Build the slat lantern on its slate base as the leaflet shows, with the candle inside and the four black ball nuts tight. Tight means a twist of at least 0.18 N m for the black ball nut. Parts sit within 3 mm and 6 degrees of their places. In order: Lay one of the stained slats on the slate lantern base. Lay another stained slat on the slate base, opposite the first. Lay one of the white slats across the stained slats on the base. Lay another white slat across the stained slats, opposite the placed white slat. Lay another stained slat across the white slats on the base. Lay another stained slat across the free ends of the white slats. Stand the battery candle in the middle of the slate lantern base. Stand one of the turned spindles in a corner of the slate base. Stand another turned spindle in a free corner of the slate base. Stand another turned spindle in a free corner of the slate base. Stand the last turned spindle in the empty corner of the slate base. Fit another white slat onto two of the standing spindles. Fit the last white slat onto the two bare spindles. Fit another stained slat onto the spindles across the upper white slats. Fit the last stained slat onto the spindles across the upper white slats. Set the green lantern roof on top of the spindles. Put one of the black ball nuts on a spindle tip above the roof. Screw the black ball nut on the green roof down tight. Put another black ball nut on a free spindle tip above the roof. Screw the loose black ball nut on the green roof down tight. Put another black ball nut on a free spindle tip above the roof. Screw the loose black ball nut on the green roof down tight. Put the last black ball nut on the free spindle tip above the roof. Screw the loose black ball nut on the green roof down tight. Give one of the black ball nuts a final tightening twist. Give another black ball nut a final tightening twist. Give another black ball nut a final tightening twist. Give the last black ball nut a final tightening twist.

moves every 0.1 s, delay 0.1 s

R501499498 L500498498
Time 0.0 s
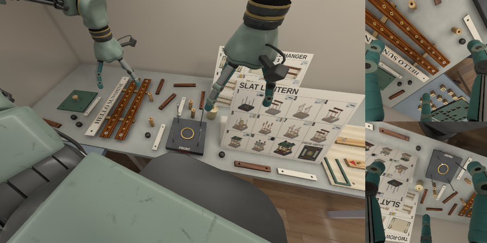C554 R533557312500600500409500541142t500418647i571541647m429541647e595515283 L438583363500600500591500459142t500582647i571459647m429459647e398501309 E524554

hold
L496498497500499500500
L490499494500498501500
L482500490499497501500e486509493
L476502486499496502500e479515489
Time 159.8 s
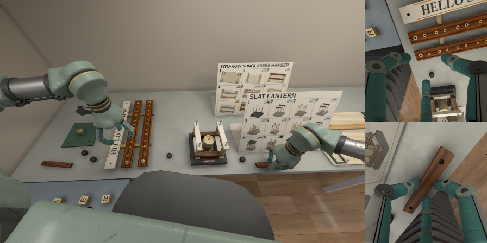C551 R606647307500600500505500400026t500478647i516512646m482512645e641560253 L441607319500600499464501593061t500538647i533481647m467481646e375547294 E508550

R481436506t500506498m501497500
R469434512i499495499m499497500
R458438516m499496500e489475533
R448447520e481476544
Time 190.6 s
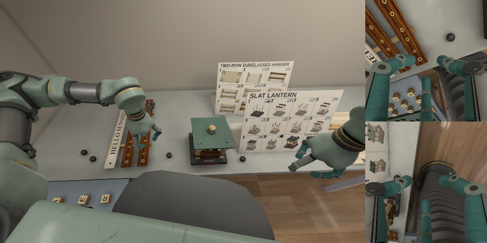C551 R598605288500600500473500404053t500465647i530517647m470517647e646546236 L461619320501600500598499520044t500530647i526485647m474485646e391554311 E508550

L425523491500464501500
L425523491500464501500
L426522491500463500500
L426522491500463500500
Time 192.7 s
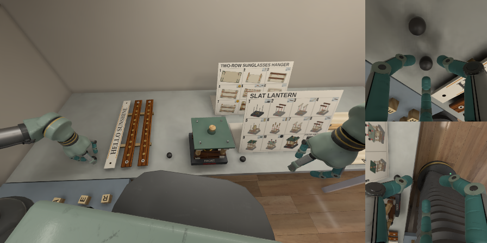C551 R598605288500600499473500404053t500465647i530517647m470517647e646546237 L393648315500600499520501598044t500530647i526485647m474485646e360555262 E508550

L500507499
hold
hold
hold
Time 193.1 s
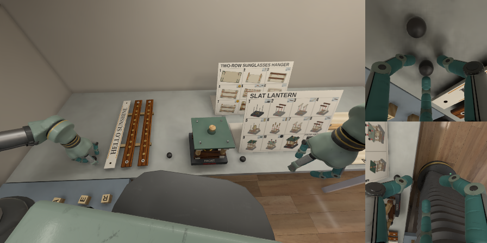C551 R598605288500600500473500404053t500465647i530517647m470517647e646546237 L393651315500600499520501598044t500530647i526485647m474485646e360557264 E508550

hold
hold
L501498499
L502498499
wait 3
L500499499t500496500i496502500m503502500
L499499499501500500500t500488500i489506500m510506500
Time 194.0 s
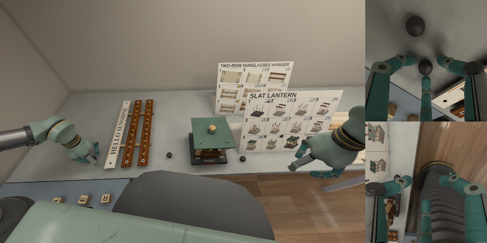C551 R598605288500600499473500404053t500465647i530517647m470517647e646546237 L394651315500600499520501598044t500530647i526485647m474485646e360557264 E508550

Lt500488500i489506500
Lt500492500i496502499m507504500
Lt500495498i493504497m506503498
Lt500491495i487507493m511506494
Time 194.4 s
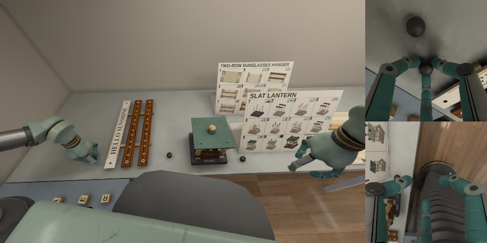C551 R598605288500600500473500404053t500465647i530517647m470517647e646546237 L393651315500600500520500598025t500519647i518490647m482490647e360557263 E508550

Lt500487493i481511490m517510490
L500496499
L500482499500499500500
L503465500500498499500
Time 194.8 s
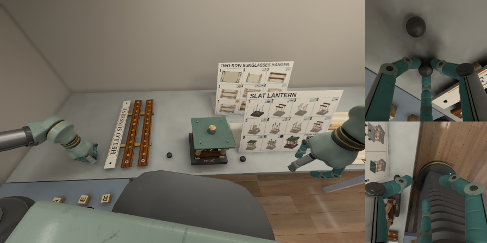C551 R598605288500600499473500404053t500465647i530517647m470517647e646546237 L393650315500600500520500598021t500517646i516491646m483491646e360556263 E508550

L511446502500494499500m517509491
L522435504500491500500i483509491
L537435507499486500500
L550442510499482500500
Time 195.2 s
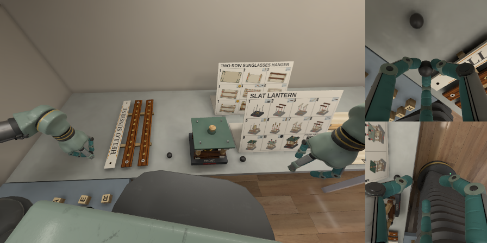C551 R598605288500600500473500404053t500465647i530517647m470517647e646546237 L398632316501600501513499599021t500517646i516491646m483491646e359553261 E508550

Re499500501 L562454512499478500500e515502548
L568464514500477500500e523502560
L572473515500476500500
L575479515500475500500
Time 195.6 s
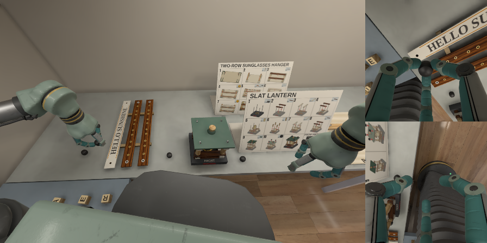C551 R598605288500600499473500404053t500465647i530517647m470517647e646546237 L419617320500600500487500599021t500517645i516491646m483491646e365553279 E508550

L577484514499474500500
L577486515499474500500
L577487515500475500500
L577487515500475499500
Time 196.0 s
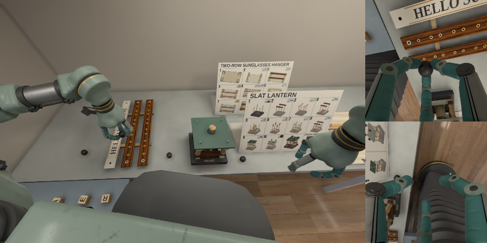C551 R598605288500600499474500404053t500465647i530517647m470517647e646546236 L445611326500600500457500590021t500517645i516491646m483491646e383556303 E508550

L577487515500475499500
L576488514500474499500
L576488514500474500500
L576488515500474500500
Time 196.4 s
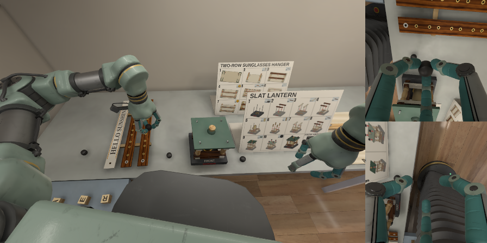C551 R598605288500600499473500404053t500465647i530517647m470517647e645546236 L472607331500600499432501573021t500517645i516491646m483491646e407558321 E508550

L577487515500475500500
L576487515501475499500
L576488515501475499500
L575488515501475499500
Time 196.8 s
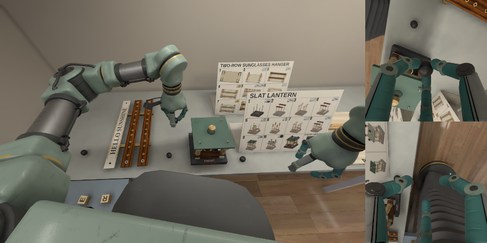C551 R598605288500600499473500404053t500465647i530517647m470517647e645546236 L499603337500600499413500549021t500517645i516491646m483491646e434557329 E508550

L576489515500474500500m518508491
L575491515501474500500
L573494514501475500500
L567498513501476499500e572493487
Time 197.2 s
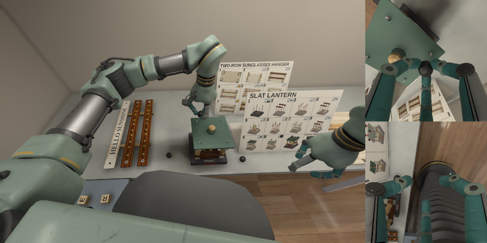C551 R598605288500600499473500404053t500465647i530517647m470517647e645546236 L526600342500600499402500520021t500517645i516491646m484491646e462554329 E508550

L552504510501481499500e557497486
L534509508501486499500e539502488
L516509504501492499500e521505493
L505505502
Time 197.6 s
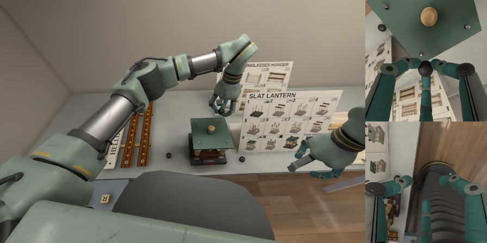C551 R597606288500600500474500404053t500465647i530517647m470517647e644546236 L544603346500600499400500498021t500517645i516491646m484491646e477554325 E508550

hold
hold
hold
hold
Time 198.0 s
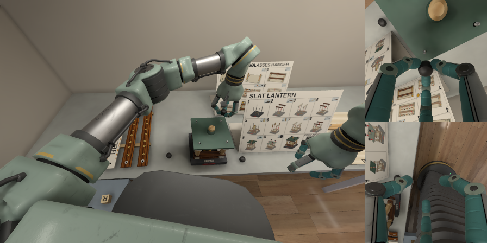C551 R598606288500600500474500404053t500465647i530517647m470517647e645546236 L545603346501600500400501496021t500517645i516491646m484491646e478554325 E508550

hold
hold
L497498499
hold
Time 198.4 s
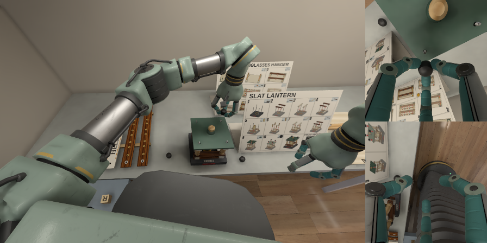C551 R598606288500600500473500404053t500465647i530517647m470517647e645546236 L545603346501600500400501496021t500517645i516491646m484491646e477554325 E508550

hold
hold
L497503493500480500500
L496508489500461501500
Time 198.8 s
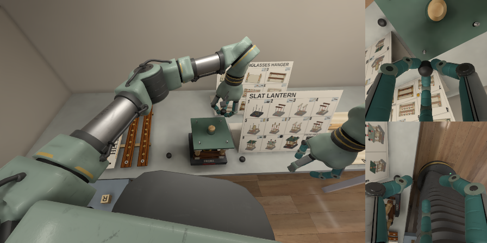C551 R598606288500600500474500404053t500465647i530517647m470517647e645546236 L544603346501600500400501491021t500517645i516491646m484491646e477555325 E508550

L496511488500451501500
L497511491500456500500
L497509494500472500500
L498508497500486500500
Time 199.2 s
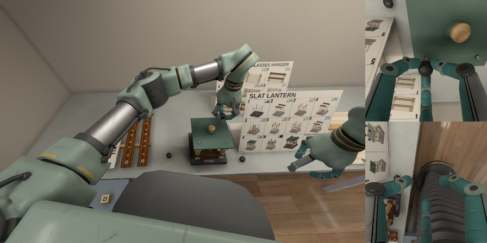C551 R598606288500600500473500404053t500465647i530517647m470517647e645546236 L544608343500600500418500443021t500517645i516491646m484491646e476561325 E508550

L498506498
L499505499
L499505499
L499504499500502500500
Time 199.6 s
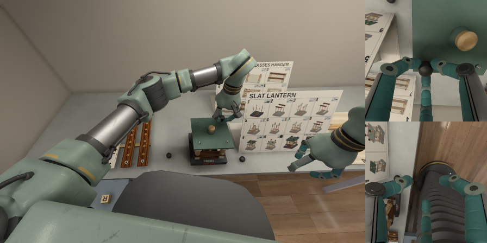C551 R598606288500600500473500404053t500465647i530517647m470517647e645546236 L544610343500600500420500440021t500517645i516491646m484490646e476563325 E508550

L499504499500511500500
L498502499500523500500
L498500499500540500500
L498500499500554500500
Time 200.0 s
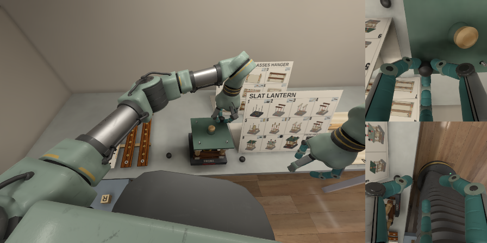C551 R598606288500600500473500404053t500465647i530517647m470517647e645546236 L544611343500600500408500460021t500517645i516491646m484491646e476562325 E508550

L498500499500564500500
L498499499500567500500
L498500499500568500500
L499500498500568500500e501491500
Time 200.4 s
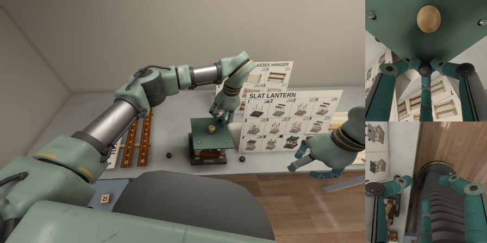C551 R598606288500600500473500404053t500465647i530517647m470517647e645546236 L544611343500600500407500537021t500517645i516491646m483491646e475557326 E508550

L498500498500568500500
L498500498500568500500
L498500498500568500500
L498500498500568500500
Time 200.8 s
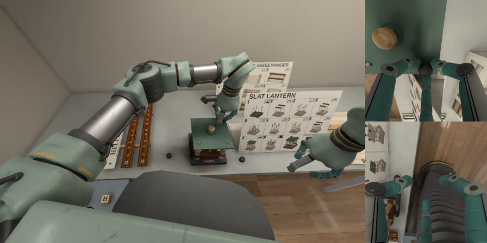C551 R598606288500600499473499404053t500465647i530517647m470517647e645546236 L544612343500600501463500593021t500517645i516491646m483491646e474553326 E508550

L498500498500568500500
L498500498500568501500
L498500498500568501500t500489495m519507490
L498500498500568501500e503493498
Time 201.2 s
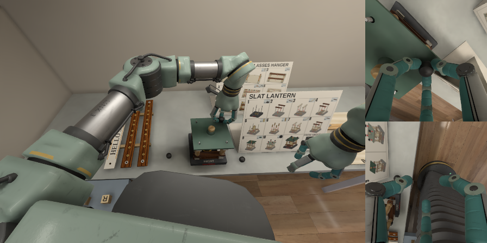C551 R598606288500600499473500404053t500465647i530517647m470517647e645546236 L544612343500600501543500590021t500518646i515491646m483492646e475548326 E508550

L498500498499568500500
L498500498499568500500
L497499498500568500500
L498500498500569500500
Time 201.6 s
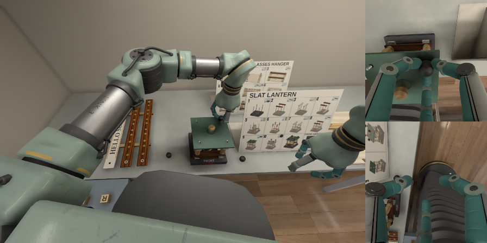C551 R597605288500600499473499404053t500465647i530517647m470517647e645546236 L544611343500600500595500531021t500518646i516492646m483492645e475544326 E508550

L497500498500569500500
L497500498500568500500
L497500498500568500500
L497500498500568500500
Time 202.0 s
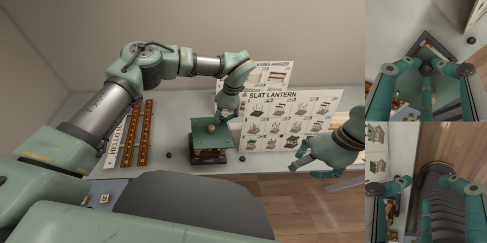C551 R597605288500600500473500404053t500465647i530517647m470517647e645546236 L544611343500600500587500451021t500518646i516492646m484492645e475541326 E508550

L498500498500568500500e503497498
L498500498500568500500
L498500499500568500500
L498500499500567501500
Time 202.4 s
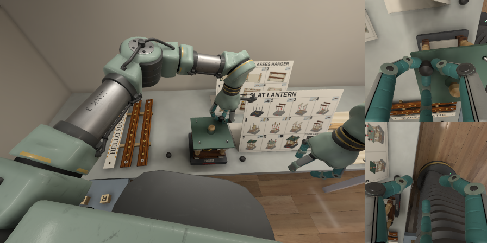C551 R597605288500600499473499404053t500465647i530517647m470517647e645546236 L544611343501600500524500403021t500518646i517492646m484491645e476538325 E508550

L498500499500561501500
L498500499500552500500
L497500499500533500500
L497500499500517500500
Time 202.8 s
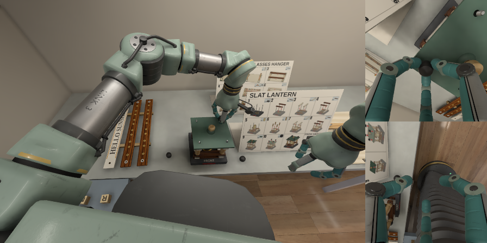C551 R597605288500600500473500404053t500465647i530517647m470517647e645546237 L544611343500600500461500408021t500518646i517492646m484491645e476537325 E508550

hold
Li482508491m516508491
hold
L498499499500498500500t500491497i486506494m513506494
L498498499500494500500t500497499i495502498m504502498
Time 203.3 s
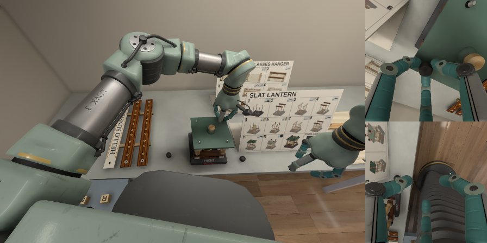C551 R597605288500600500473500404053t500465647i530517647m470517647e645546236 L544611343500600500456500410021t500518645i517491646m484491645e476537325 E508550

L498496499500487500500t500501500i501500500m499500500
L498497499500468500500t500502500i502499500m498499500
L498497499501448500500t500503500i502498500m497499500e502506501
L499498499500434500500t500504500i502498500m497498500
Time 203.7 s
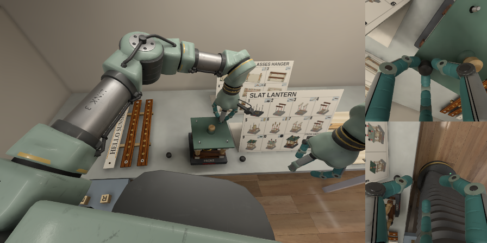C551 R598605288500600499474500404053t500465647i530517647m470517647e645546236 L543610343500600500478500402026t500520646i520491647m483489646e476537325 E508550

L499498498500429500500t500503499i502498499m498499500
L499499498500428500500
L499499499500428500500t500502500i501498500m498499500
L499499499500428500500t500502501m498499501e501512501
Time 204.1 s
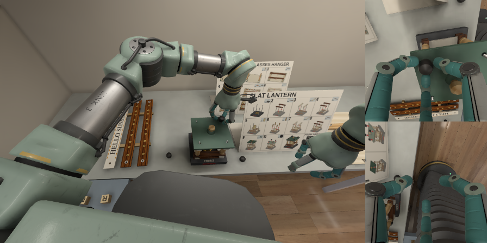C551 R598605288500600500474500404053t500465647i530517647m470517647e645546236 L544610343500600500549500413031t500523645i521489646m481488646e476539325 E508550

L499498499500428500500t500502501m497499501
L498499498500428500500
L498498499501428500500
L498499499500428500500
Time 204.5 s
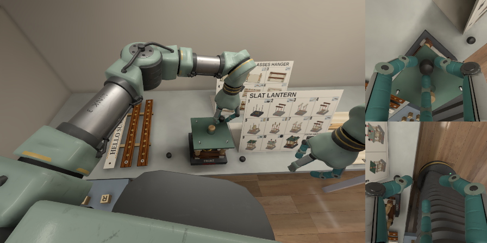C551 R598605288500600499473500404053t500465647i530517647m470517647e645546236 L544610343500600500600500492035t500525646i522487647m478487647e475543326 E508550

L499499499500427500500
L499499499500427500500t500501500
L499499498500428500500e501513500
L499499498500428500500
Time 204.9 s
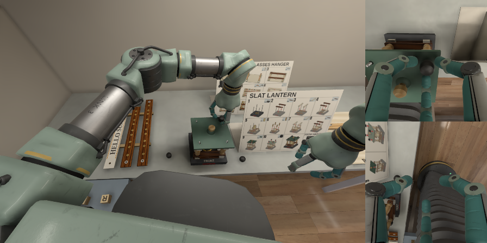C551 R598605288500600500473500404053t500465647i530517647m470517647e645546236 L544610343500600500570500571035t500526646i522487647m478487647e475546326 E508550

L498498498500428500500
L498498499500428500500
Re500499501 L499498499500428500500e503515499
L499499499500428500500
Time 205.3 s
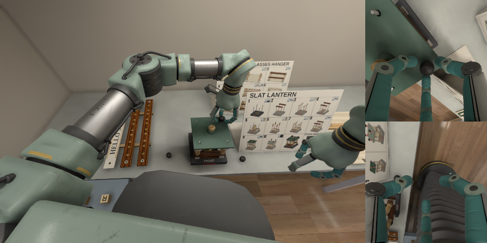C551 R598605288500600499473499404053t500465647i530517647m470517647e645546236 L543610343500600500502500600036t500526646i522487647m478487647e474549326 E508550

L499499499500427500500
L499499499500427500500
L499499499500428500500
L499499499500428500500
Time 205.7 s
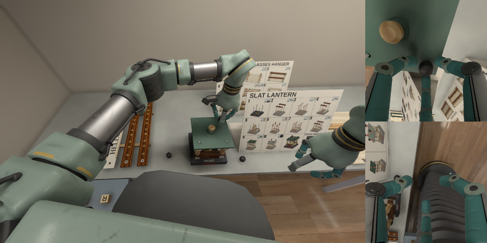C551 R598605288500600500473500404053t500465647i530517647m470517647e645546236 L544610343500600500418500557036t500526646i522487647m478487647e475555326 E508550

L498499499500429500500
L498498498500435500500e505516497
L499499498500446500500
L499499498500465500500
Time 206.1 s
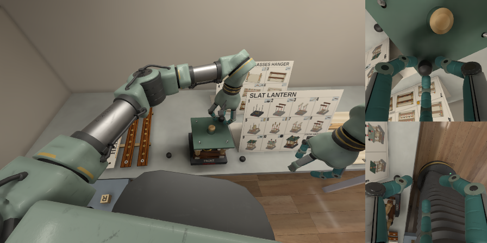C551 R598605288500600500473500404053t500465647i530517647m470517647e645546236 L543610343500600500402500479036t500526646i522487647m478487647e475560326 E508550

L499499499
hold
hold
hold
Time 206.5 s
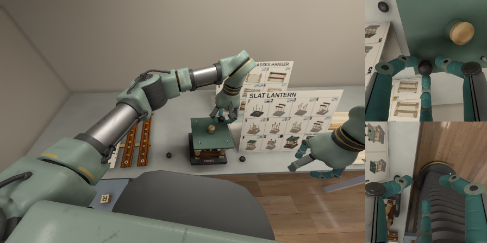C551 R598605288500600499474500404053t500465647i530517647m470517647e645546236 L544611343500600500409500458036t500526646i522487647m478487647e476561325 E508550

Lt500492500i496502500m507504500
L499499499500501500500t500489500m509505500
Li495502500m505503500
L499499499500503500500i495503500m505503500
L499498498500511500500t500499500i499501500m502501499
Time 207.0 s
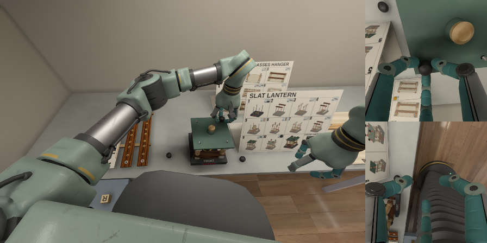C551 R598605288500600500474500404053t500465647i530517647m470517647e645546236 L544611343500600500409500458024t500518647i519489647m483490647e476561325 E508550

L499499499500522500500t500495497i494504497m509505496
L499499499500541500500t500490495i488507493m514508492
L499499499500556499500t500487494i485509492m518509490
L498498499500567499500t500490495i489507494m516507492
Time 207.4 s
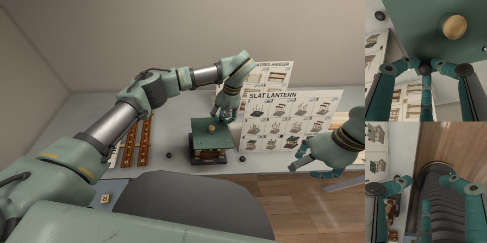C551 R598605288500600499473500404053t500465647i530517647m470517647e645546236 L544611343500600500401499489021t500517646i517490646m483492647e475558326 E508550

L498498498500570500500t500492496i491505495m513505494
L499498498500571500500t500491496i490506495m515505493
L499498498500571500500t500490495i488507494m516506492
L498498498500571500500t500488495i487508493m518507491e503489500
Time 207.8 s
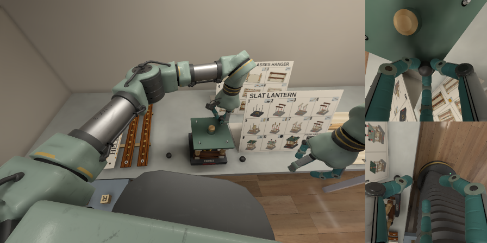C551 R598605288500600499473499404053t500465647i530517647m470517647e645546236 L544611343500600500419500558021t500517646i517490646m483492647e475554326 E508550

L498498497500571500500
L498498497500571500500
L498498497500571500500
L497498497500572500500
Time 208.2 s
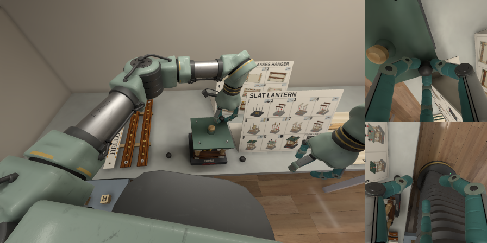C551 R597605288500600499473499404053t500465647i530517647m470517647e645546236 L544611343500600500501500600021t500517646i517490646m483492647e474548326 E508550

L497498497499572500500
L497498498499571500500
L497498498500571500500e504494499
L497498498500571500500
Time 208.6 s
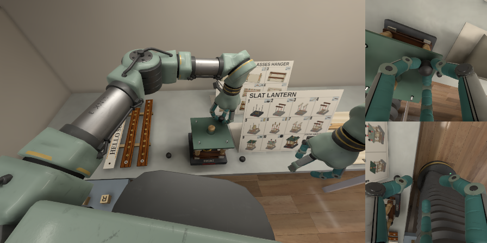C551 R597605288500600500473500404053t500465647i530517647m470517647e644546236 L544611343500600500577500564021t500517647i517491646m483492647e475544326 E508550

L497498498500571500500
L497498499500571501500
L497498499500571500500
L497498499500571500500
